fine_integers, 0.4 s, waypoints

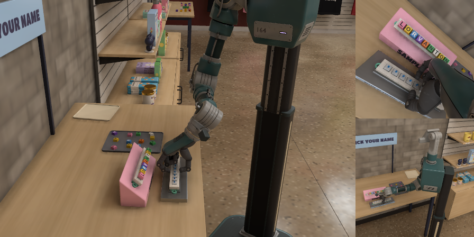R 474 -121 24, 4 5 -100, 56 -83 -2, 16, tips 19 25 106, 19 68 107, 7 45 63, -10 43 56, -22 42 51. Base. Camera 1329 455 678, -76 -51 -41, -56 83 2
47384,-12120,2354,-29697,-9149,-794,1633,1854,2500,10560,1892,6752,10744,658,4514,6313,-1013,4313,5575,-2178,4158,5091,0,0,0

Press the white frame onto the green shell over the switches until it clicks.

47093,-12154,4288,-29701,-9149,-794,1794,1755,2485,10563,1787,6933,10740,658,4414,6813,-1013,4213,5775,-2104,4071,5156,-1,2,1
